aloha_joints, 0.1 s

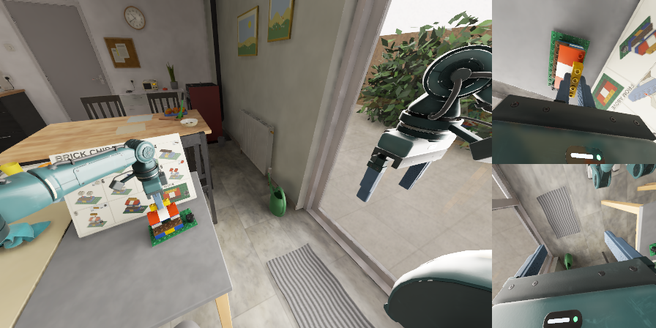R joints 30 111 -7 126 -60 98 -149, 274 -382 315, 0 0 -100, 0 100 0, 110. L joints 89 17 -99 54 95 -83 -36, 600 140 111, -1 1 -100, 96 29 -1, 15. Torso joints 371. Base. Camera 115 -27 540, 80 -25 -54, -30 -95 0
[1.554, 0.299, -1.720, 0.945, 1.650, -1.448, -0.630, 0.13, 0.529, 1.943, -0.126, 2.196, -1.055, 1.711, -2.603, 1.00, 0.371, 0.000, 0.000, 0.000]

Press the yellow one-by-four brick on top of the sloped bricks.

[1.549, 0.299, -1.721, 0.945, 1.645, -1.440, -0.629, 0.06, 0.529, 1.943, -0.127, 2.195, -1.055, 1.711, -2.603, 1.00, 0.371, 0.000, 0.000, 0.000]
